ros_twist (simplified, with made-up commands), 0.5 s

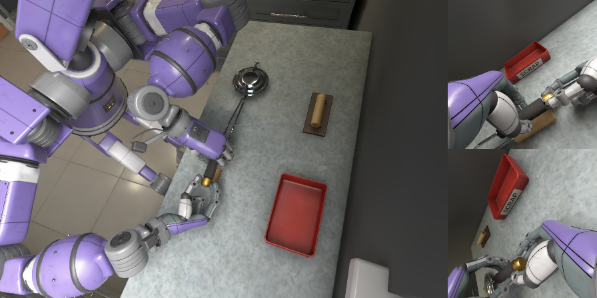R 498 -82 64, -22 97 1, 66 16 -73, 29, tips 16 24 125, 24 68 126, 6 67 125, -10 41 60. L 487 -24 71, 0 0 -100, -98 -22 0, 19, tips 15 -28 124, 21 -62 125, 4 -62 125, -13 -62 121. Base. Camera 714 -174 633, -35 30 -89, 84 52 -16

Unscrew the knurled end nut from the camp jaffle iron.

right_twist: {linear: {x: -0.001, y: 0.000, z: 0.001}, angular: {x: -0.40, y: 1.75, z: 0.00}}
right_gripper: {position: 0.028}
right_thumb: {thumb_x: 0.000, thumb_y: 0.002, thumb_z: 0.000}
right_index: {index_x: -0.002, index_y: -0.002, index_z: 0.000}
right_middle: {middle_x: 0.002, middle_y: 0.001, middle_z: 0.000}
right_ring: {ring_x: 0.000, ring_y: -0.002, ring_z: 0.010}
left_twist: {linear: {x: 0.000, y: 0.000, z: 0.000}, angular: {x: 0.00, y: 0.00, z: 0.00}}
left_gripper: {position: 0.004}
left_thumb: {thumb_x: 0.000, thumb_y: 0.000, thumb_z: 0.000}
left_index: {index_x: 0.000, index_y: 0.000, index_z: 0.000}
left_middle: {middle_x: 0.000, middle_y: 0.000, middle_z: 0.000}
left_ring: {ring_x: 0.000, ring_y: 0.000, ring_z: 0.000}
cmd_vel: {linear: {x: 0.000, y: 0.000}, angular: {z: 0.000}}
